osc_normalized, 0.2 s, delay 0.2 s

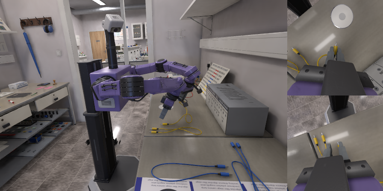R 381 -144 73, -42 4 -91, 9 100 0, 25. L 495 30 113, -29 30 -91, 71 70 0, 11. Base. Camera 451 -1011 486, -19 93 -31, 98 18 -6

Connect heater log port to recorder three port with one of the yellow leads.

[0.000, 0.000, 0.000, 0.000, 0.000, 0.000, 0.47, -0.011, 0.060, 0.006, 0.001, 0.000, 0.108, 1.00, 0.000, 0.000, 0.000]
